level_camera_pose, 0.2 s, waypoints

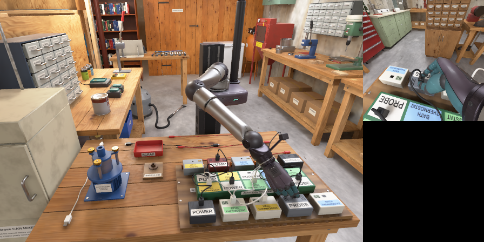R 404 589 577, 61 79 -4, 1 -6 -100, 2, tips 15 34 124, 16 58 125, 7 45 63, -10 43 56, -22 42 51. Base. Camera 670, -1 45 89, 100 1 0
R601647394561579496501494400002t500500500i500500500m500500500r500500500l500500500 B500500500

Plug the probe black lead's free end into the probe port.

R601648394561579496501494400000t501514495i502487495l501499500
